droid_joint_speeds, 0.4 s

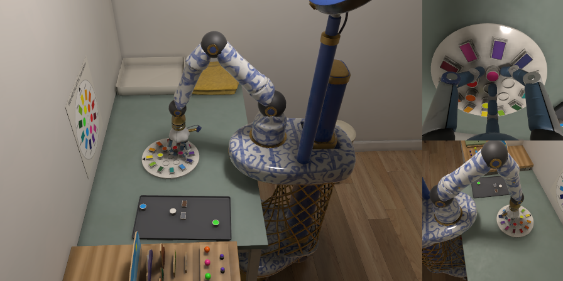R joints 13 38 6 121 -10 21 -74, 445 -48 37, 1 0 -100, 25 97 0, 34, tips 0 -25 147, 21 12 147, -22 13 147. Torso joints 574. Base. Camera 347 1234 1262, -3 -74 -67, -100 4 0

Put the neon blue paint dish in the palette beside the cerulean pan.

[-0.20, -0.09, 0.12, -0.15, -0.04, 0.25, 0.01, 0.76, 0.000, 0.000, 0.000, 0.000, 0.000, 0.000, 0.000, 0.000, 0.000, 0.000, 0.000, 0.000, 0.000]
